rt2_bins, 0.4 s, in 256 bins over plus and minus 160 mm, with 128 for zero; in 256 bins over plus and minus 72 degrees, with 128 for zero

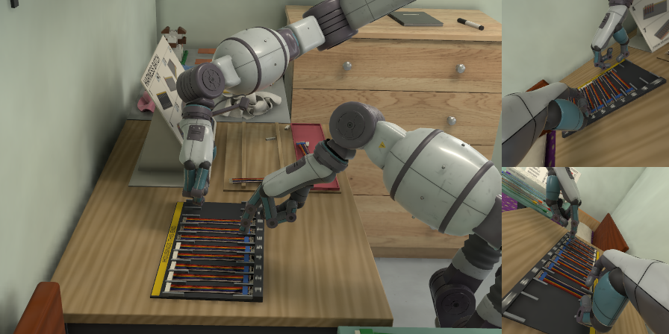R 685 27 51, 0 5 -100, 11 99 5, 11, tips 24 36 133, 26 80 136, 9 54 92. L 512 199 76, -2 1 -100, -100 -2 2, 0, tips 44 -96 117, 40 -136 150, 7 -50 81. Base. Camera 594 1237 697, -1 -91 -42, -100 0 3

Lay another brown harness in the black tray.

0 93 60 129 129 128 133 231 128 128 128 128 128 128 128 128 128 128 128 128 128 128 128 255 128 128 128 128 128 128 128 128 128 128 128 128
